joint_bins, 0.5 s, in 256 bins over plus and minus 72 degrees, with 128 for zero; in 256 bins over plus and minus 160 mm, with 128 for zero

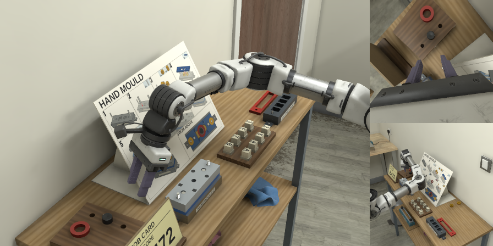R joints -6 97 -81 83 -93 78 24, 658 506 103, 15 36 -92, 92 -40 0, 46. Torso joints 599. Camera 8 1189 894, 50 -67 -55, -81 -59 -1

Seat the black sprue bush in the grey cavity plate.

109 126 120 102 115 120 147 107 128
